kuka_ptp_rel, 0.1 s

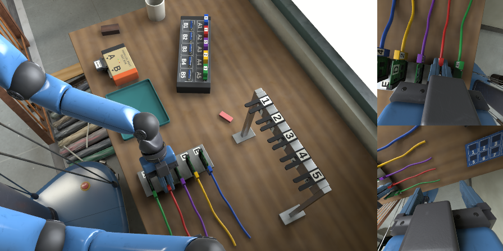R joints 23 15 98 0 -113 -23, 485 -389 180, 0 0 -100, 0 -100 0, 94. L joints -34 14 68 25 -62 -56, 462 -140 40, 8 -50 -86, -99 -15 -1, 9. Torso joints 791. Base. Camera 454 -419 966, 12 44 -89, 96 -29 -1

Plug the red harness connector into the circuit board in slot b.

R: PTP_REL {A1 0.11, A2 0.10, A3 -0.24, A4 0.05, A5 0.10, A6 -0.10}
L: PTP_REL {A1 -0.36, A2 0.60, A3 -0.87, A4 -0.11, A5 0.35, A6 0.26}
L: GRIP(0.3)
